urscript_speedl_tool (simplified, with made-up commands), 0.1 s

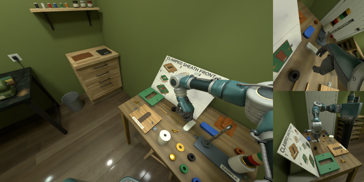R 281 510 326, -12 99 -8, 56 0 -83, 44, tips 15 18 124, 23 76 125, 6 77 125, -10 40 66, -22 39 60. Base. Camera 1353, 0 68 73, 100 0 0

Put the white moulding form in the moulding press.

speedl(in_tool([0.022, 0.172, -0.030, 0.00, 0.00, 0.00]), a=5)
rq_move(138)
set_thumb([0.000, 0.000, 0.000])
set_index([0.000, 0.000, 0.000])
set_middle([0.000, 0.000, 0.000])
set_ring([0.000, 0.000, 0.000])
set_little([0.000, 0.000, 0.000])
set_base([0.000, 0.000, 0.00])
